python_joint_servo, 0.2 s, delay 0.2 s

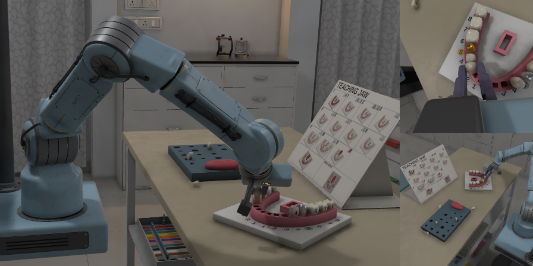R joints 75 50 50 101 -9 63 -127, 492 -228 84, 24 65 -72, 94 -33 1, 18. Torso joints 522. Base. Camera 41 -1372 494, 26 94 -23, 96 -26 3
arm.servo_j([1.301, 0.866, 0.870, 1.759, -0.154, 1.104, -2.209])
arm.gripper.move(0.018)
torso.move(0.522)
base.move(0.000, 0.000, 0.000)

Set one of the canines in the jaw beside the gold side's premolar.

arm.servo_j([1.305, 0.881, 0.870, 1.775, -0.140, 1.056, -2.210])
arm.gripper.move(0.013)
